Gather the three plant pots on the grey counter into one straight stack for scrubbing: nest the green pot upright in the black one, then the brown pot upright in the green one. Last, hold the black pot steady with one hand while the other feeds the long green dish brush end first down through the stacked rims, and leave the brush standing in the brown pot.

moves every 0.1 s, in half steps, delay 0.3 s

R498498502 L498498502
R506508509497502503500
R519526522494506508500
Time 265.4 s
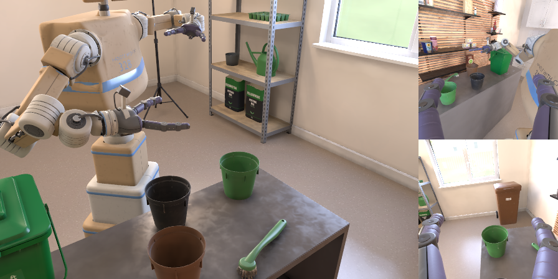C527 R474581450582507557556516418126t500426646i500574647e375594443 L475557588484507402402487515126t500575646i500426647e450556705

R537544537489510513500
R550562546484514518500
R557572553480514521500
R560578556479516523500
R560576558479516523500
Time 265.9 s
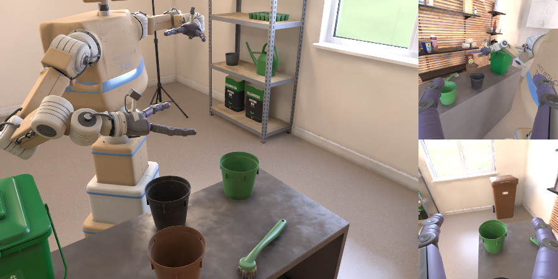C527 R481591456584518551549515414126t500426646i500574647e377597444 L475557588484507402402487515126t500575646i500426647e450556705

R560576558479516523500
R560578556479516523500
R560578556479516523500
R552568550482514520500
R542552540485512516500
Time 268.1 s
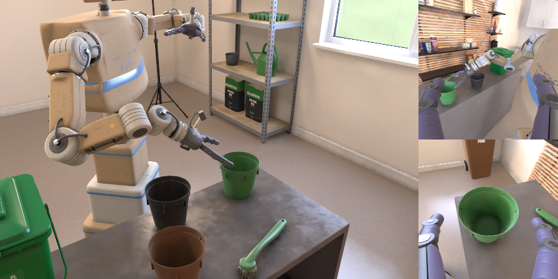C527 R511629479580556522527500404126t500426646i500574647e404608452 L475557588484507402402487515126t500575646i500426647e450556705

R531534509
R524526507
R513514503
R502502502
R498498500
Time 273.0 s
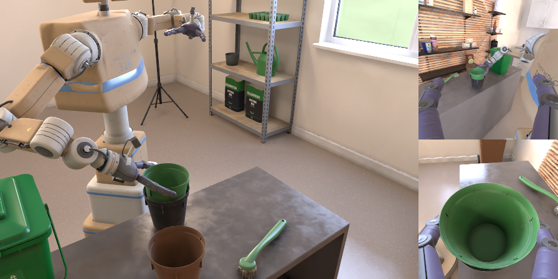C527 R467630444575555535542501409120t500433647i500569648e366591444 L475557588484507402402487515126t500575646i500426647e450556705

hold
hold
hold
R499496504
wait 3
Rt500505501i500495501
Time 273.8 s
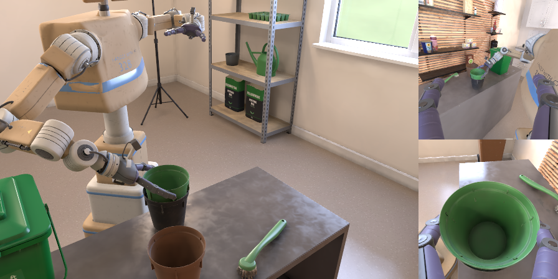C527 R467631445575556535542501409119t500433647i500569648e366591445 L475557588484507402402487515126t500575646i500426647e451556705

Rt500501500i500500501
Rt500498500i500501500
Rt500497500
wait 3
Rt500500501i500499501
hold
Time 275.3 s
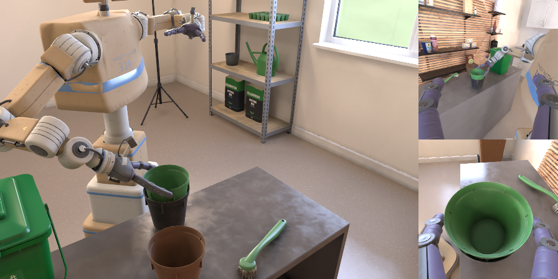C527 R462626442575556535541501409125t500429647i500571648e363589445 L475557588484507402402487515126t500575646i500426647e451556705

R507474457500538498500t500499499i500502499e488512517
R515482458500542498500
R515486456500542500500i500501499
R513492456500542500500
R513494456498540498500
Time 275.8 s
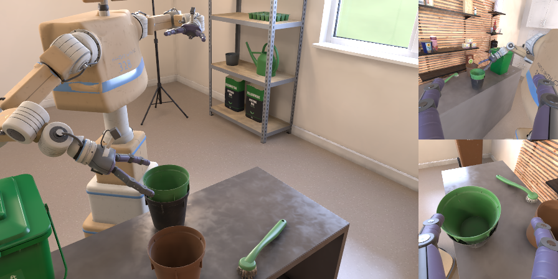C527 R460618431582555513516500401126t500426646i500573647e358591449 L475557588484507402402487515126t500575646i500426647e451556705

R515496456498540498500
R515498456500540500500
R515500458500540500500
R515504458498542498500
R513512460498542498500
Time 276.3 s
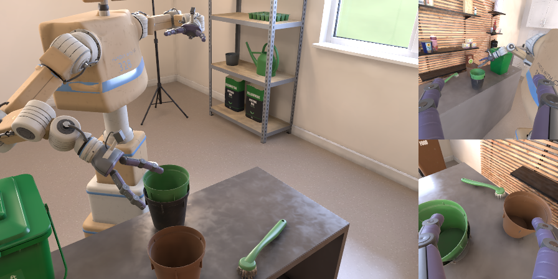C527 R464618418582555483480500402126t500426646i500574647e360595451 L475557588484507402402487515126t500575646i500426647e451556705

R512518462500540498500
R512520464500540500500
R511520467500536500500e532524505
R508516473498530500500e529528510
R504512483498520500500e526528515
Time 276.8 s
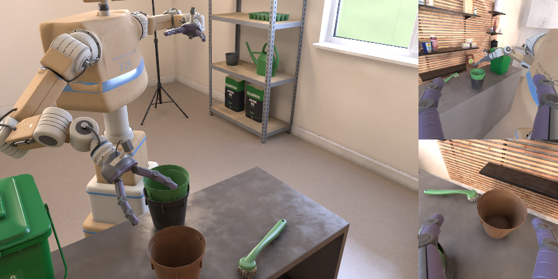C527 R468622406571555455446500416126t500426646i500574646e367601452 L475557588484507402402487515126t500575646i500426647e451556705

hold
hold
hold
hold
R508512492
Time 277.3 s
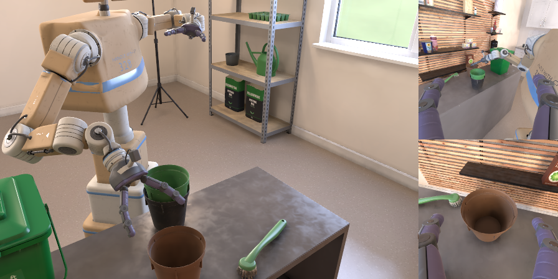C527 R469624402563554445434500425126t500426646i500574646e372606454 L475557588484507402402487515126t500575646i500426647e450556705

R518526481500502500500
R527540473500502498500
R530546471
R530546471
R527540473
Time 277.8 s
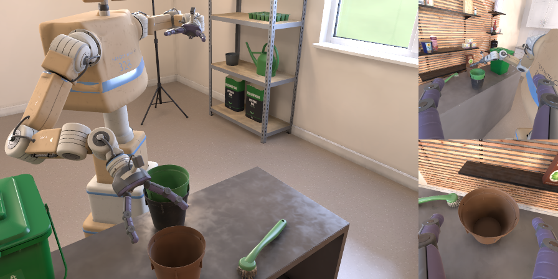C527 R473630399563554444434500425126t500426646i500574646e375608455 L475557588484507402402487515126t500575646i500426647e450556705

R523532476
R518524481
R510512491e513496493
hold
R498496500
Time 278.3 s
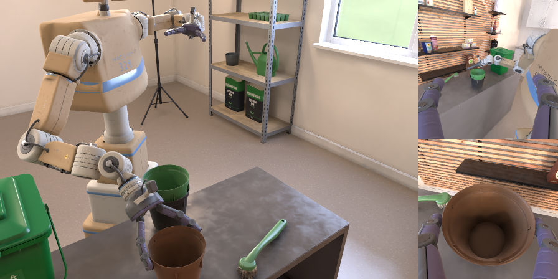C527 R480640392563554444434500425126t500426646i500574646e383610455 L475557588484507402402487515126t500575646i500426647e450556705

hold
Rt500501500i500494500
hold
Ri500495500
Rt500503501i500498501
Rt500506502i500493502
Rt500510503i500487504
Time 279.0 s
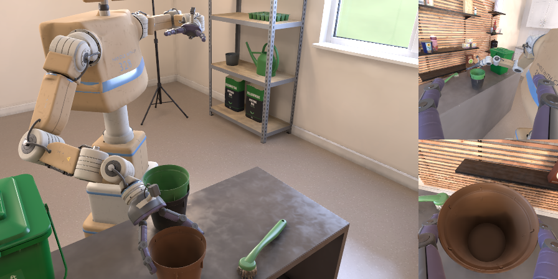C527 R481641392563554444434500425125t500427646i500569647e383609454 L475557588484507402402487515126t500575646i500426647e450556705

R498492502t500509503i500485504
R496472501t500509502i500485503
R496444501502498500500i500485503
R497414503502490500500
R497392505500482500500e503460458
R495384505500474500500e502444446
R494382510500468500500e501430442
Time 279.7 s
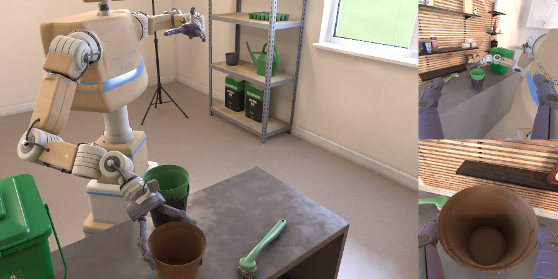C527 R481634392564554445435501424120t500430647i500567647e383607451 L475557588484507402402487515126t500575646i500426647e450556705

R491390523500464500500e501430451
R488396538500460502500
R484414557500458502500
R480428574500458500500e477452479
R478448591502460500500e460458489
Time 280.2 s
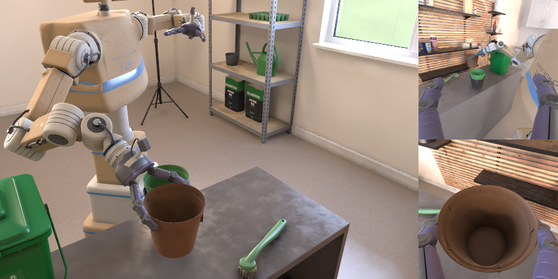C527 R480607395576554463456500410120t500430646i500567647e382592440 L475557588484507402402487515126t500575646i500426647e450556705

R476462604502460500500e454460494
R476474612500460500500e455472502
R475486614500460500500e465490508
R474500613502460500500e464494512
R475512606502460500500e460490513
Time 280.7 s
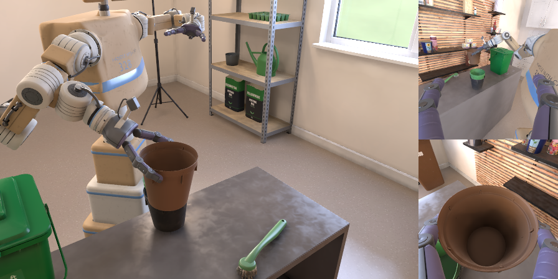C527 R475593417584554491489500401120t500430646i500567647e373583437 L475557588484507402402487515126t500575646i500426647e450556705

R480516584500468500500e468494511
R486514563500476500500
R490508537502486500500
R495502515
hold
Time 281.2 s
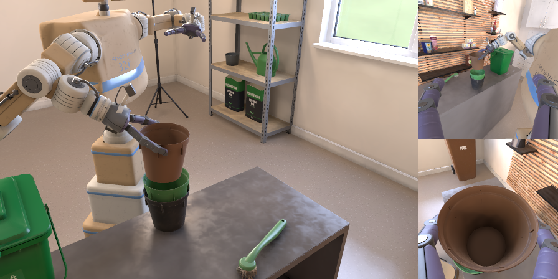C527 R469595440583554514517500401120t500430646i500567647e366582440 L475557588484507402402487515126t500575646i500426647e451556705

R498496502500498500500
hold
hold
R504516501
R509538502
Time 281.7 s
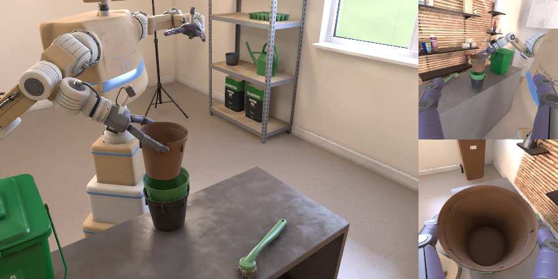C527 R468596445581554520524501403120t500430646i500567647e365583441 L475557588484507402402487515126t500575646i500426647e451556705

R504564501
R496580499
R492580500
R492568500
R494550501
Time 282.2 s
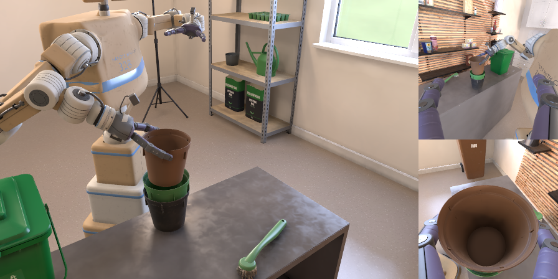C527 R470606445581554520524501403120t500430646i500567647e363588444 L475557588484507402402487515126t500575646i500426647e450556705

R496536501
R496518501
hold
hold
hold
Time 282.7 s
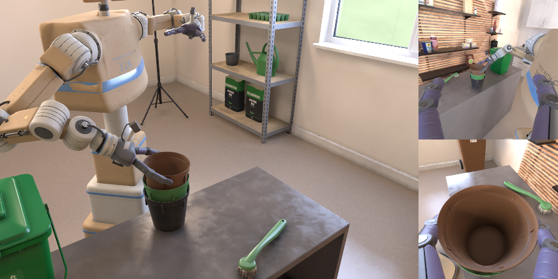C527 R469621445582554520524500403120t500430646i500567647e362593449 L475557588484507402402487515126t500575646i500426647e451556705

Rt500506502i500490502
Rt500502501i500496501
Rt500499500i500501500
Rt500497500i500503500
Rt500497500i500504501
Ri500502501
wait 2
R496496501
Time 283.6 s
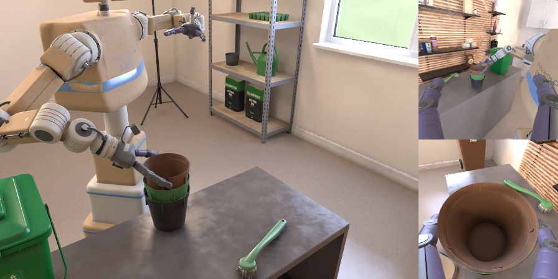C527 R468621445581554520524500403126t500425646i500573647e362593449 L475557588484507402402487515126t500575646i500426647e451556705

R483484498
R466472495
R449460491500500498500
R441450491501502494500i500501499e456484522
R441446491502504483500
R450450495506504474500i500502499
R456454498507504468500
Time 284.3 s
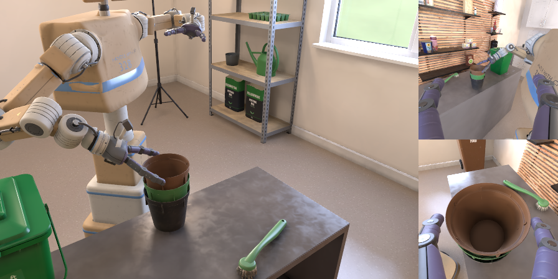C527 R461616443582553520523500403126t500426646i500572648e355591452 L475557588484507402402487515126t500575646i500426647e451556705

R463458498505504468500
R471466500504504474500
R480476501504504481500
R488486501
R494494501501500496500
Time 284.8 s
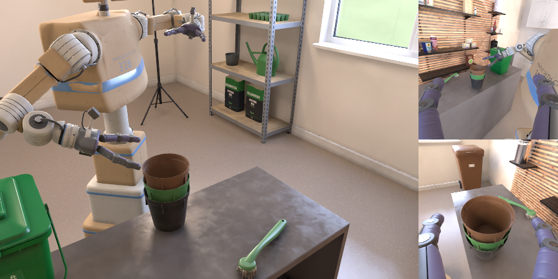C527 R450603442593532518519499402126t500426646i500574647e346596466 L475557588484507402402487515126t500575646i500426647e451556705

hold
hold
hold
hold
R498500500 L496500501
